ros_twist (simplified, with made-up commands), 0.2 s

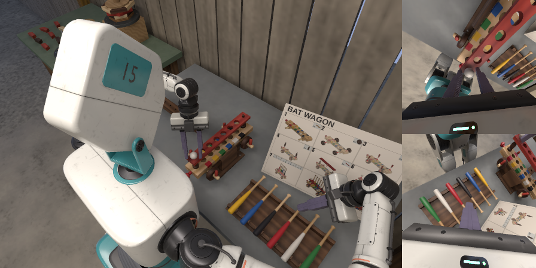R 413 -320 152, -21 49 -84, 70 68 22, 0. L 308 80 183, -25 -24 -94, 69 -72 0, 41. Base. Camera -34 -402 987, 41 50 -76, 71 -70 -9

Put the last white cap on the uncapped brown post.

right_twist: {linear: {x: -0.009, y: 0.031, z: 0.010}, angular: {x: -0.02, y: -0.04, z: 0.04}}
right_gripper: {position: 0.040}
left_twist: {linear: {x: -0.001, y: 0.000, z: 0.039}, angular: {x: 0.00, y: 0.00, z: 0.00}}
left_gripper: {position: 0.041}
cmd_vel: {linear: {x: 0.000, y: 0.000}, angular: {z: 0.00}}
